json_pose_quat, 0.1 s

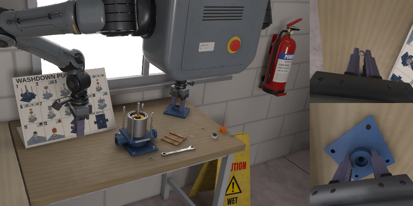R 558 -354 807, 0 0 -100, -94 -35 0, 44. L 312 269 919, 0 0 -100, 100 0 0, 14. Base. Camera -747 577 1570, 78 -47 -42, -48 -87 9
{"right": {"position": [0.558, -0.354, 0.807], "rotation": [0.001, 0.823, -0.568, -0.001], "gripper": 0.044}, "left": {"position": [0.312, 0.269, 0.919], "rotation": [0.001, 0.707, 0.707, 0.001], "gripper": 0.014}, "base": [0.000, 0.000, 0.000]}

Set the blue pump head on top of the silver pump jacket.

{"right": {"position": [0.558, -0.354, 0.825], "gripper": 0.030}, "left": {"position": [0.312, 0.269, 0.936], "rotation": [0.002, 0.708, 0.706, 0.001], "gripper": 0.011}}
